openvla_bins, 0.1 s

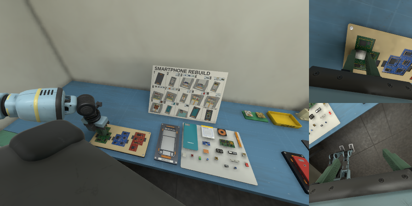R 458 204 130, 0 73 68, 88 32 -35, 110. L -286 160 613, 0 73 68, 97 15 -16, 25. Base. Head 29 43. Camera 1380, 0 -73 -68

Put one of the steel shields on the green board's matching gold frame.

128 128 128 128 128 128 255 128 128 128 128 128 128 82 128 128 128 128 128
